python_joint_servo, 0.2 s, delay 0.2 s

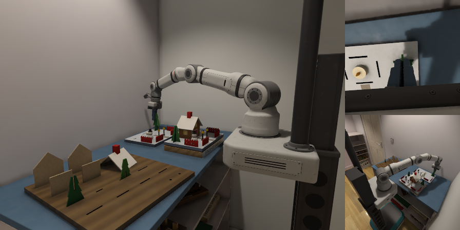R joints 24 71 37 2 66 -23, 773 -306 100, 11 -1 -99, -3 -100 0, 4. Torso joints 601. Base. Camera -17 958 387, 45 -88 -17, -89 -45 0
arm.servo_j([0.417, 1.247, 0.644, 0.040, 1.151, -0.400])
arm.gripper.move(0.004)
torso.move(0.601)
base.move(0.000, 0.000, 0.000)

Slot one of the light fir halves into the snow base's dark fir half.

arm.servo_j([0.417, 1.297, 0.643, 0.042, 1.103, -0.403])
arm.gripper.move(0.000)
